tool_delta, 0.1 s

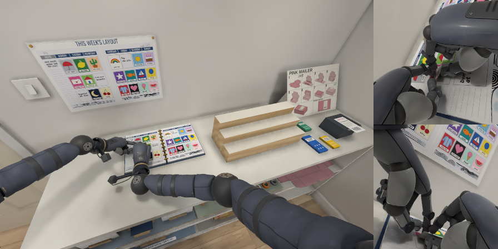R -241 573 461, -28 64 71, -1 -75 67, 0, tips 15 36 124, 16 56 125, 7 45 63, -10 43 56, -22 42 51. L -302 596 438, 5 100 7, -56 9 -83, 0, tips 33 -78 94, 31 -117 118, 6 -41 64, -10 -37 59, -22 -38 54. Base. Head -9 42. Camera 605, 0 67 74, 100 0 0

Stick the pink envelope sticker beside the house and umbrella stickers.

R501500502500500500512t500490500i499508500m500497507r500498506l500498505 L496507512494499499500t500500500i493523508m500500500r500500500l500500501 B500500500
